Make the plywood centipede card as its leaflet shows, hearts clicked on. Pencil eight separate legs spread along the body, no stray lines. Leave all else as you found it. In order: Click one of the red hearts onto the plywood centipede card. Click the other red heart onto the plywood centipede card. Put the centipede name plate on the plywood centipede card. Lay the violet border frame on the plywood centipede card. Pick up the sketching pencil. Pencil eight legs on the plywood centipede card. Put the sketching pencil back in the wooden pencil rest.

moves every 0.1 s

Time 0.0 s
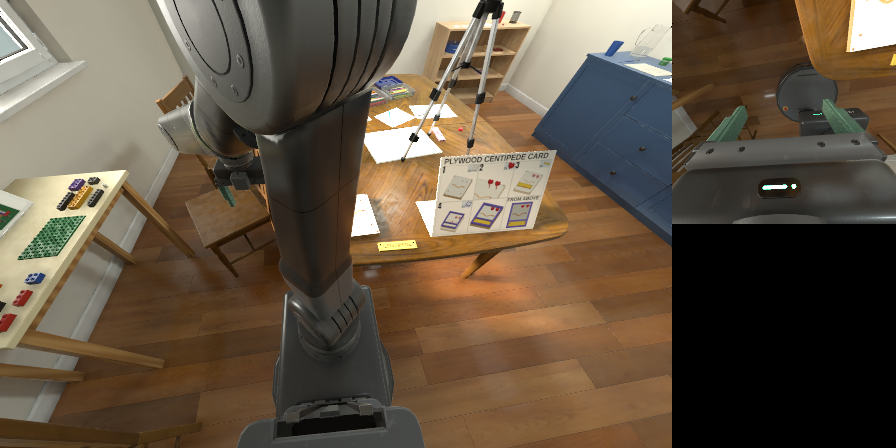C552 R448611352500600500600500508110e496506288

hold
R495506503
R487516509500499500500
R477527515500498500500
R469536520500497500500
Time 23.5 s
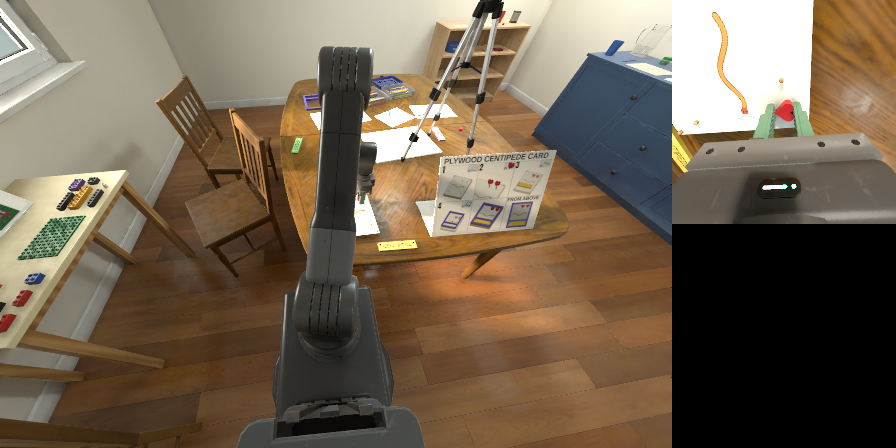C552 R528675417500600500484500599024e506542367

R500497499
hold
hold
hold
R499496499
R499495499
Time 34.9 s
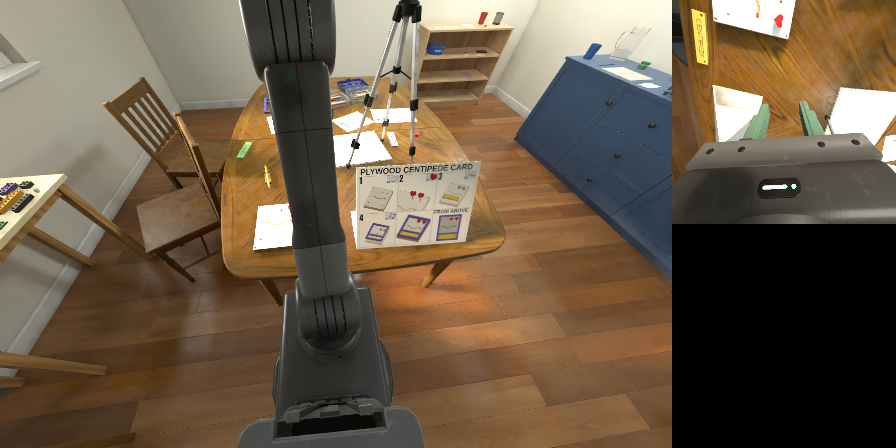C552 R488611419500600500459500591042e489517333

B506431502
B507430502
B507429502
B507428502
B507427502
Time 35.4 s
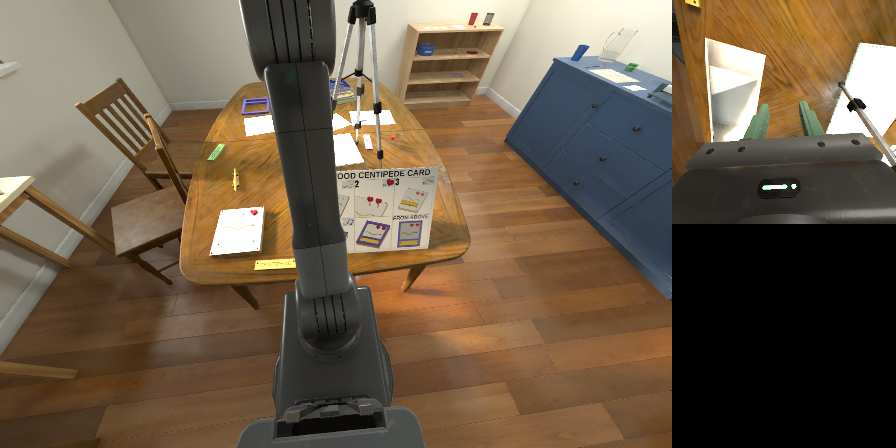C552 R488611419500600500459500591042e484517333

B507426502
B507425503
B507425503
B507426502
B507426502
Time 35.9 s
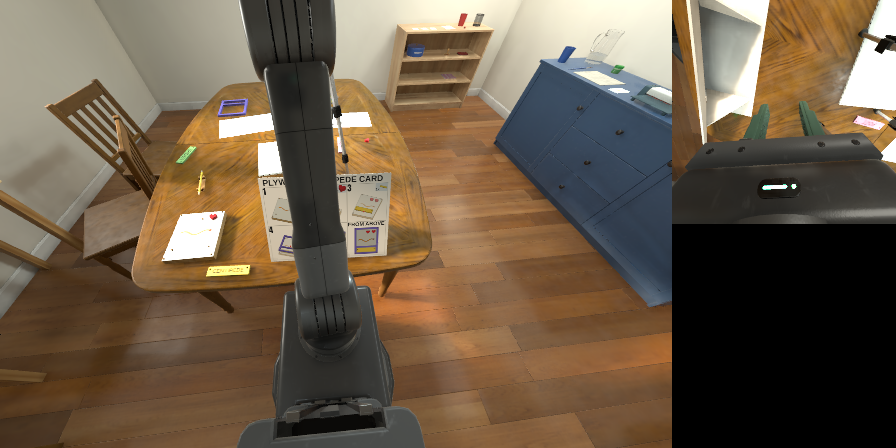C552 R488611419500600500459500591042e484517333

B507427502
B507428502
B507429502
B507430503
B507432503
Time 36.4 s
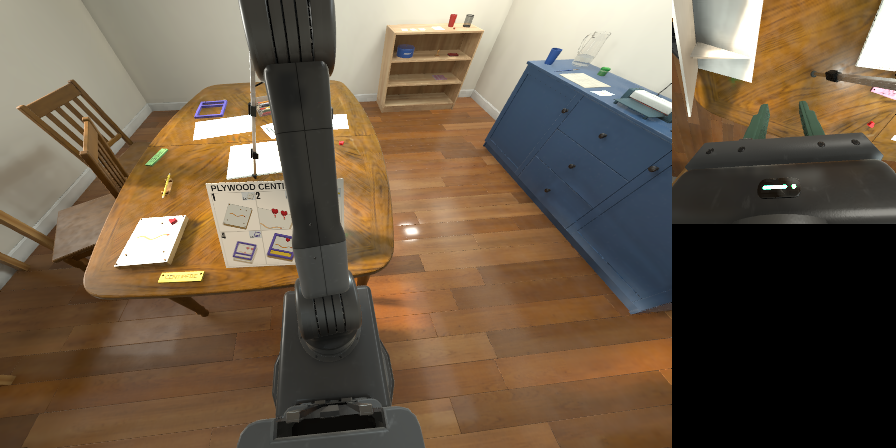C552 R488611419500600500459500591042e485517333

B506434502
B506436502
B506438502
B506440502
B505443502
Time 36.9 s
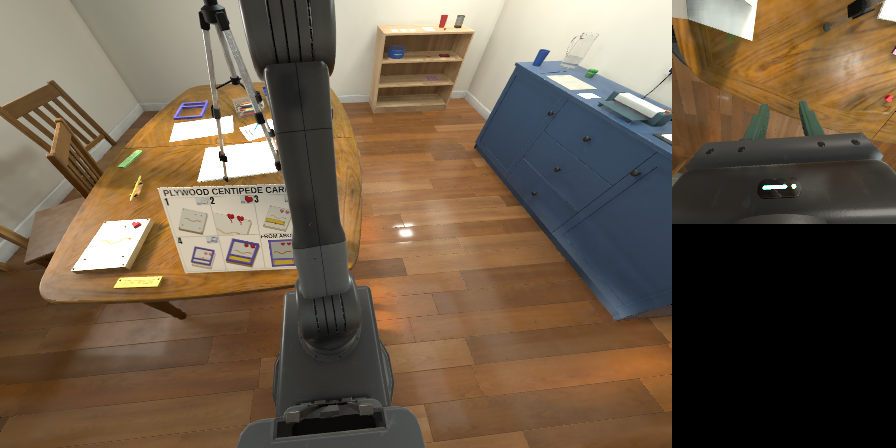C552 R488611419500600500459500591042e485517333

B505446502
B505450501
B505453501
B504456501
B504460501
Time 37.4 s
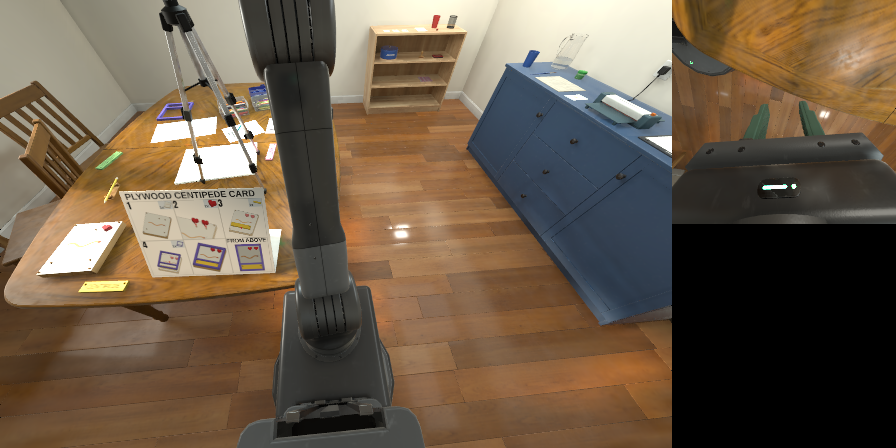C552 R488611419500600500459500591042e486517333

B503463501
B503467501
B503471501
B503476501
B502480501
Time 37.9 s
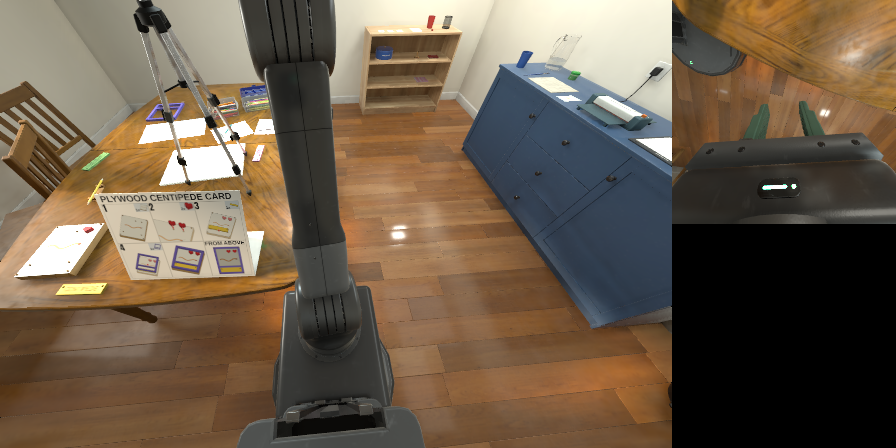C552 R488611419500600500459500591042e487517333

B501484501
B501488501
B501492500
B500496500
B502496503
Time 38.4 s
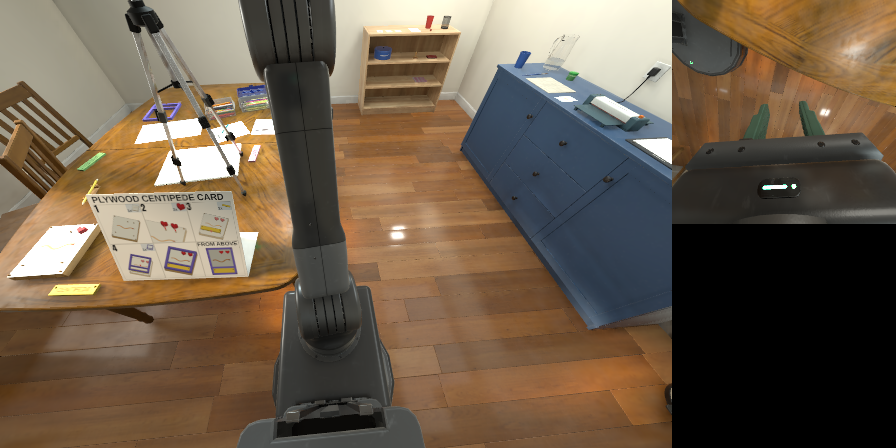C552 R488611419500600500459500591042e488517333

B507492508
B513485515
B519478523
B524472529
B529467535
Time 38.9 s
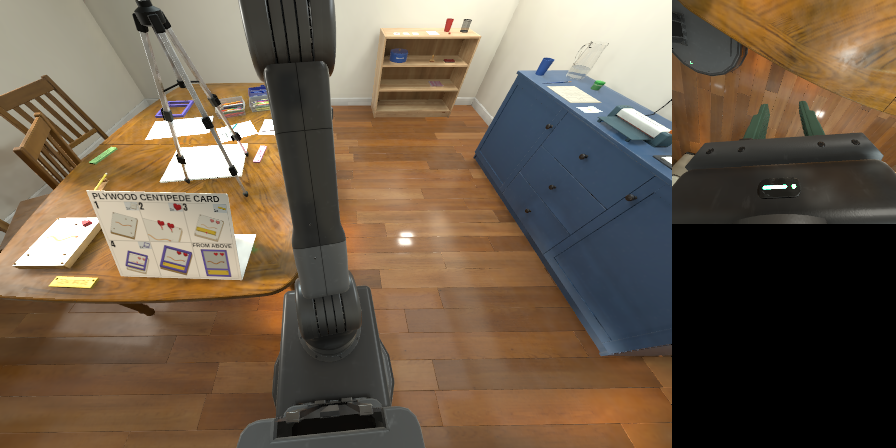C552 R488611420500600500459500591042e488517332

B533462540
B537457545
B541454549
B544452552
B545450553
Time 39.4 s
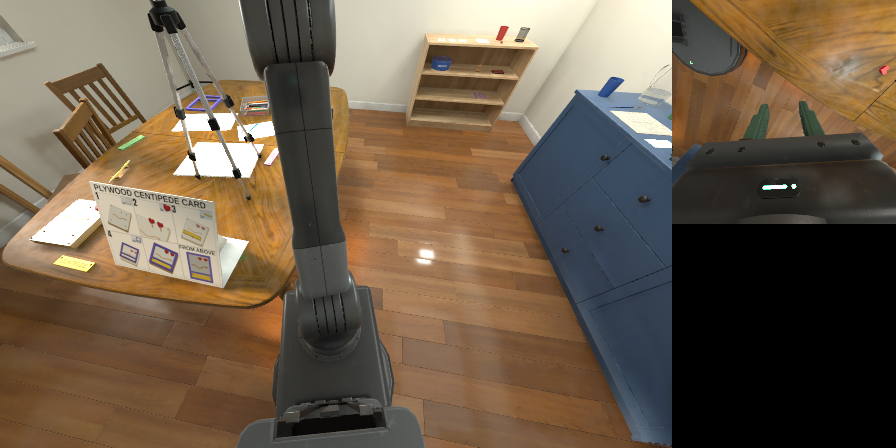C552 R488611420500600500459500591042e487517331

B545449554
B546449554
B545450554
B544451552
B541454549
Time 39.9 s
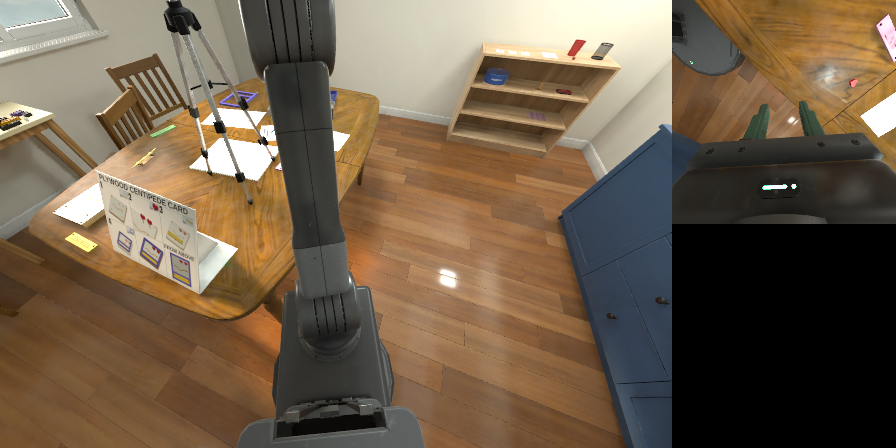C552 R488611419500600500459500591042e487517331

B538458545
B534462540
B529466535
B524471530
B519478524
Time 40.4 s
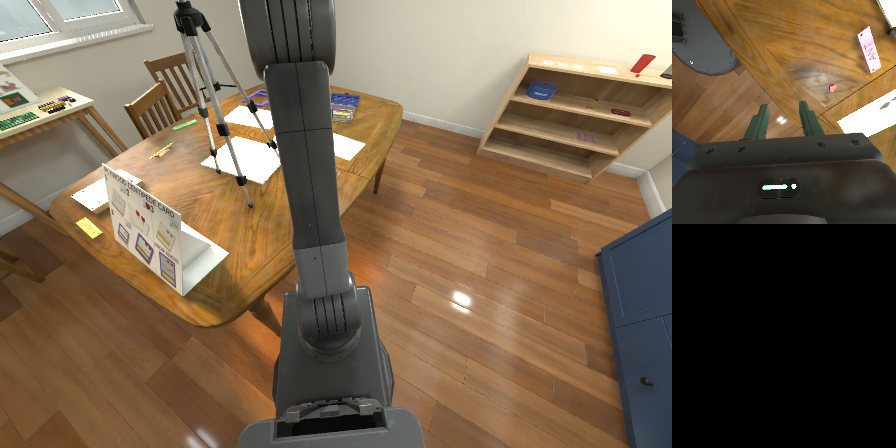C552 R488611419500600500459500591042e487517332

B513484516
B507491509
hold
hold
hold
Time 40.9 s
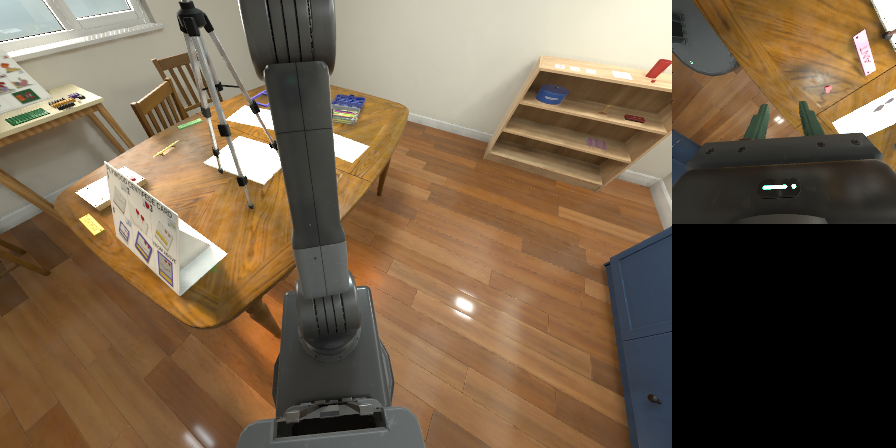C552 R488611419500600500459500591042e489517333

hold
hold
hold
R500510508500503500505
R500522518500506500500
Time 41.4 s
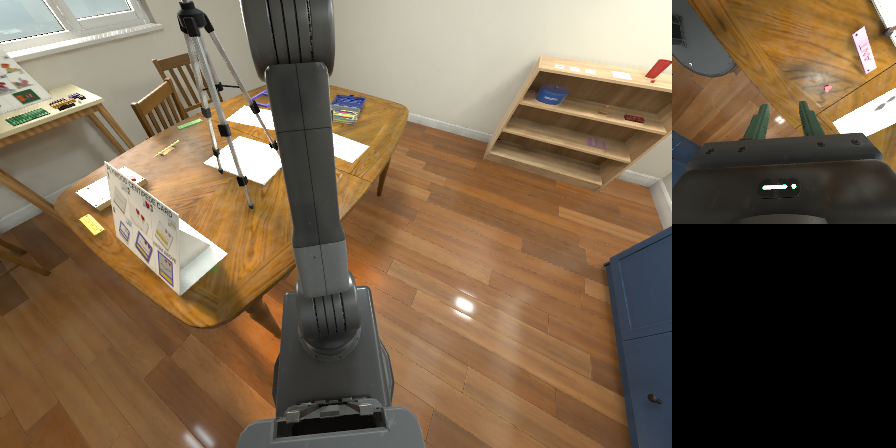C552 R488614422500600500462500592043e488518336

R500534529500510500500
R500541536501512500500
R501546539500513500500
R501548540500514500500
R500548540501514500500
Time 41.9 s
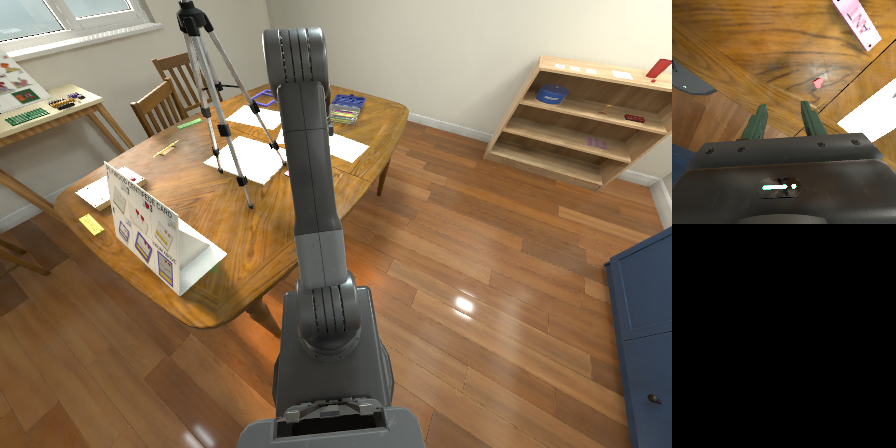C552 R488638443500600499485501599047e485534358

R500547540501514500500
R500546539501514500500
R500546537501513500500
R501543532501511500500
R501539525501509500500
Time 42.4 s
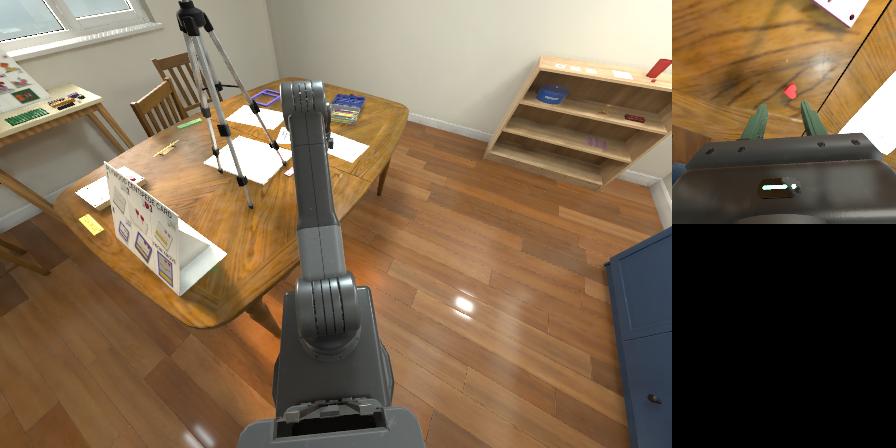C552 R488663462500600499508501600047e484560378

R500530516501505500500
R500521507501502500500
R500510502
hold
hold
hold
